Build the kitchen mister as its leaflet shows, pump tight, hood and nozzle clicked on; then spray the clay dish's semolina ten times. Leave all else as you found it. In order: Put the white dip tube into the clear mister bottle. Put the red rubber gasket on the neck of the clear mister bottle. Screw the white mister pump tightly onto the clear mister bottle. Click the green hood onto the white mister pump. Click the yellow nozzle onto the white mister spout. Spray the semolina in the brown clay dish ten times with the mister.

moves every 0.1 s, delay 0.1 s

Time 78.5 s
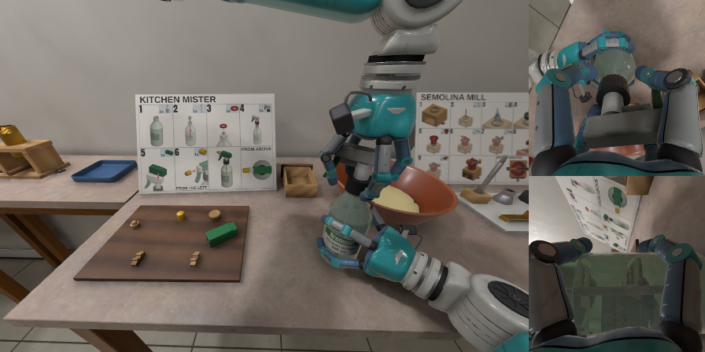C531 R536568311432503573450571450070t500457620i538500620m500540620r459500620e565553201 L539540306500600500401500513058t500536623i537500623m500464623r465500623e468471320 E526531

Ri455501480m497453478r548501478 L500483499
Ri455501480m497453478r548501478 L500470499
Ri455501480m497453478r548501478 L499459498501499499500
Ri455501479m497453478r548501478 L493455498502493497500
Ri455501479m497453478r548501478 L487459500504485493500
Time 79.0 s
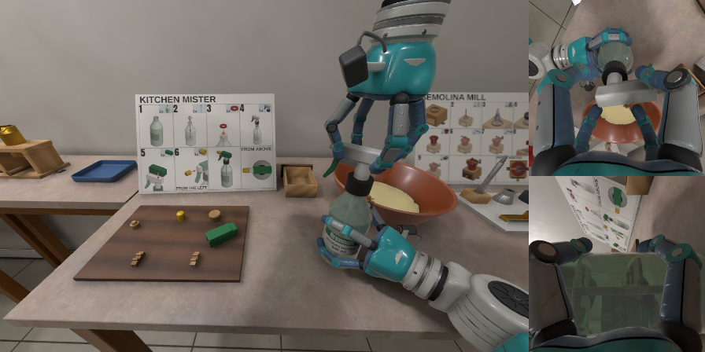C531 R535568311432503573450571450070t500457620i538500620m500540620r459500620e565553201 L538524306502600502400502508058t500536623i536500623m500464623r464500623e465462321 E526531

Ri455501480m497453478r548501478 L479479501505473488500
Ri455501480m497453478r548501478 L473499502505463484500
Ri455501480m497453478r548501478 L472509502502457482500
Ri455501480m497453478r548501478 L474510501499454482500
Ri455501480m497453478r548501478 L476511501496454482500
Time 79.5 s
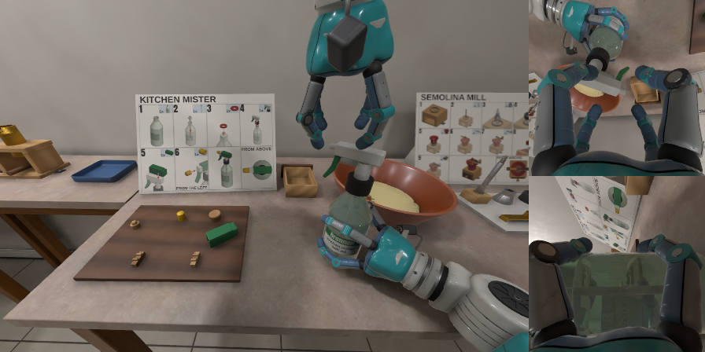C531 R536568311432503573450571450070t500457620i538500620m500540620r459500620e565553201 L526522308524596517421530446058t500536623i536500623m500464623r464500623e446459326 E526531

Ri455501480m497453478r548501478 L476511501494454481500
Ri455501480m497453478r548501478 L475511501491454482500
Ri455501480m497453478r548501478 L475510501488454483500
Ri455501480m497453478r548501478 L475511501486454485500
Ri455501480m497453478r548501478 L475511500485454487500e476518499
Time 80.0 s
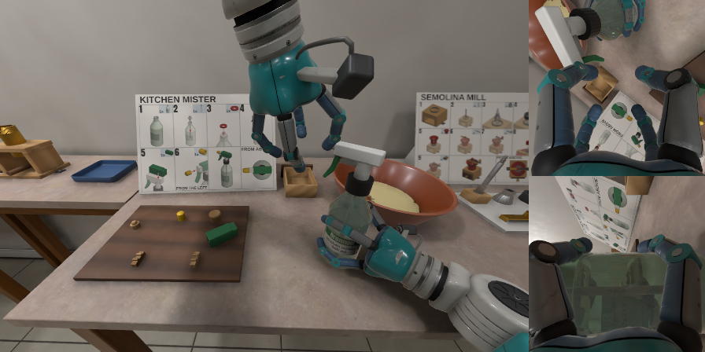C531 R536568311432503573450571450070t500457620i538500620m500540620r459500620e565553201 L513529309534590527500529404058t500536623i536500623m500464623r464500623e430470327 E526531

Ri455501480m497453478r548501478 L475511500484454488500
Ri455501480m497453478r548501478 L475512500484454489500
Ri455501480m497453478r548501478 L475513500484454490500
Ri455502480m497453478r548501478 L475513500484453491500
Ri455502480m496453478r548501478 L475513499485453492500
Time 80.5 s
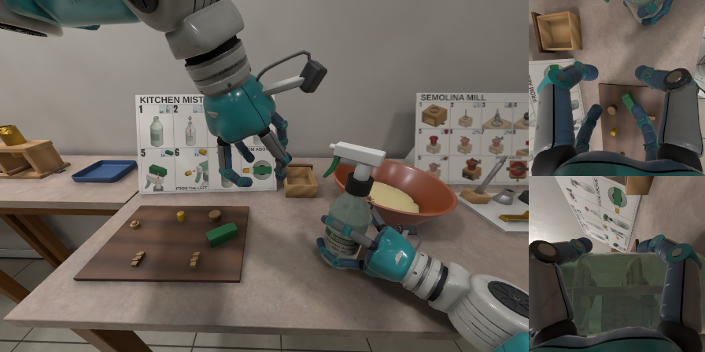C531 R536569311432503573450571450070t500457620i538500620m500540620r459500620e565553201 L501536309529592528571499430058t500536623i536500623m500464623r464500623e420479326 E526531

Ri455502481m496453478r548501478 L476513499485453492500
Ri456502481m496453478r548501478 L476514499486453492500
Ri455502481m496453478r548501478 L476515499487453493500e481516491
Ri455502480m496453478r548502478 L476516499488452492500e481516489
Ri455502480m496453478r548502478 L477516499489452491500e478517487
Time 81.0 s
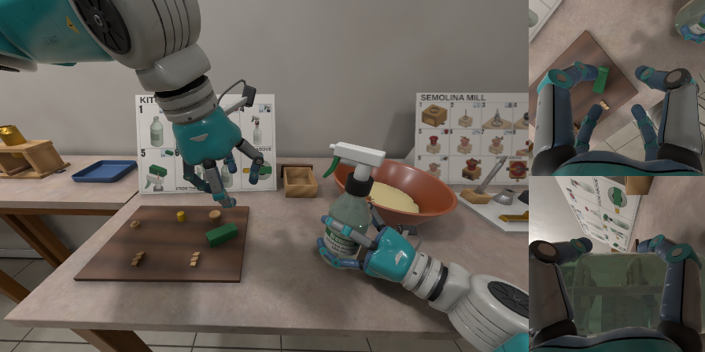C531 R536569311432503573450571450070t500457620i538500620m500540620r459500620e565553201 L486545309519595524595476522058t500536623i536500623m500464623r464500623e407491320 E526531

Ri456502481m496453478r548502478 L478518499491452490500
Ri456502481m496453478r548502478 L480519499492453490500
Ri456502481m496453478r548502478 L484520499493455489500
Ri456502481m496453478r548502478 L488520499494458489500
Ri456502481m496453478r548502478 L493517499496467490500
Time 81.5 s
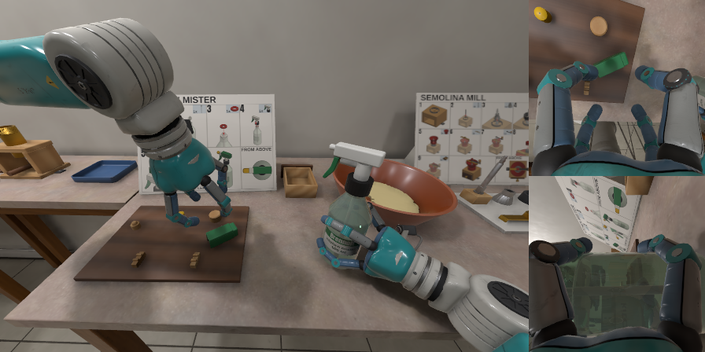C531 R536569311432503573450571450070t500457620i538500620m500540620r459500620e565553201 L477555309517596524547471584058t500536623i536500623m500464623r464500623e398501313 E526531

Ri456502481m496453478r548502478 L497511499498477493500
Ri456502481m496453478r548502478 L499504500499488497500
Ri456502481m496453478r548502478
Ri456502481m496453478r548502478 L500499499
Ri456502481m496453478r548502478
